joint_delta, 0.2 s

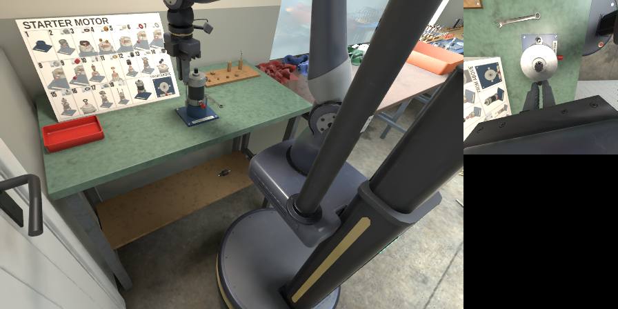R joints -34 30 80 0 71 106, 443 258 1006, 0 -1 -100, -95 -31 0, 9. Torso joints 481. Base. Camera -227 519 1353, 59 -43 -69, -51 -85 9

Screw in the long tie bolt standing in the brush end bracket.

R503506492501503786497
